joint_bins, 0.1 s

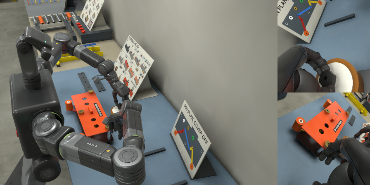R joints 100 56 -99 128 114 -54 -35, 296 -102 183, 0 0 -100, -16 99 0, 44, tips 15 17 124, 24 76 125, 6 76 125, -10 40 66, -22 39 59. L joints 101 61 -112 118 91 -39 -4, 411 171 122, 0 -1 -100, -53 85 0, 27, tips 18 -25 124, 24 -67 125, 5 -66 125, -10 -43 56, -22 -42 51. Torso joints 337. Base. Camera 11 -1030 1063, 32 76 -56, 92 -39 1

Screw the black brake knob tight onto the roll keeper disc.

128 128 128 128 128 128 128 117 128 128 128 128 128 128 128 128 128 128 128 128 128 128 128 124 126 134 121 146 121 98 33 128 128 128 128 128 128 128 128 128 128 128 128 128 128 128 128 128 128 128
